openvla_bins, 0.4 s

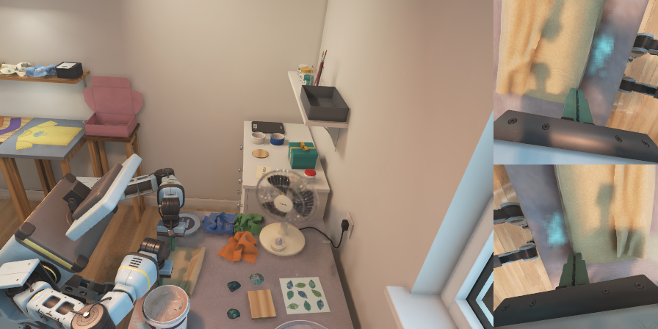R -335 454 1343, -6 78 62, 100 7 0, 2. L -321 356 1507, -6 91 41, -100 -7 0, 2. Base. Camera 1129, 6 -85 -52

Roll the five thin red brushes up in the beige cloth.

137 114 119 128 128 128 9 137 113 118 128 128 128 8 128 128 128
